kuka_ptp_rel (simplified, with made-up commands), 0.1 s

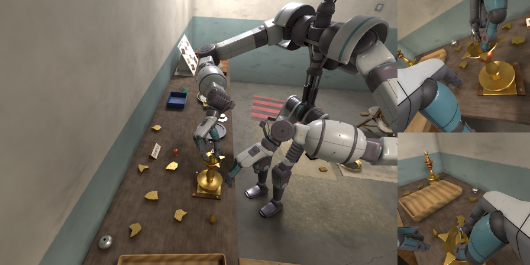R joints 77 24 -86 97 36 -47 94, 701 186 192, -5 57 -82, 100 7 -2, 12, tips 24 35 153, 23 79 155, 9 56 79. L joints 43 63 -50 119 34 -65 54, 604 300 143, 0 0 -100, -100 0 0, 119, tips 22 14 152, 30 -130 154, 6 -130 154. Torso joints 550. Base. Camera 1062 763 839, -36 -70 -61, -90 43 4

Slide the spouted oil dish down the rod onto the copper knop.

R: GRIP(19.3)
R: SET_thumb({thumb_x 0.0, thumb_y -4.2, thumb_z -0.2})
R: SET_index({index_x -0.2, index_y 5.1, index_z 0.0})
R: SET_middle({middle_x 0.0, middle_y -0.5, middle_z 3.3})
